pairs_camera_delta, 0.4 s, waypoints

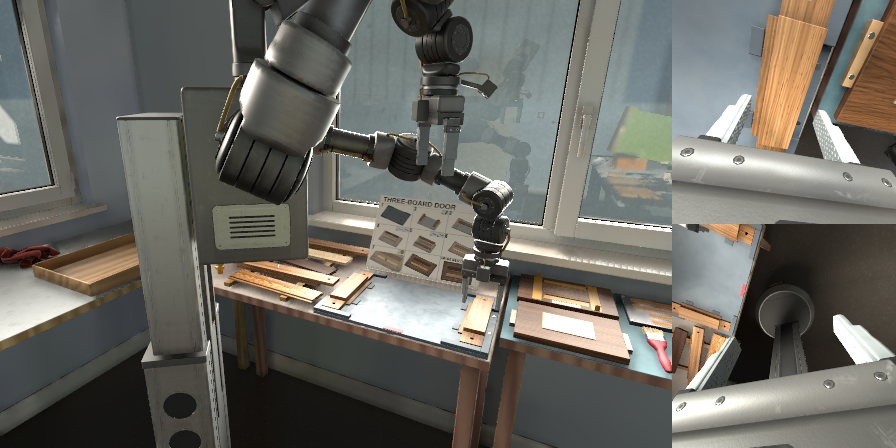R 183 -113 747, -1 95 30, 16 30 -94, 110. L 390 208 1078, -1 95 31, 89 14 -43, 74. Base. Camera 593, 0 -95 -30

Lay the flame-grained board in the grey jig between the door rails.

R: position x=+2 y=+0 z=+1 | L: position x=+1 y=+1 z=+1 rotation rx=+0.0 ry=+0.0 rz=+0.0 | base forward=-26 left=+0 turn_left=+1.7
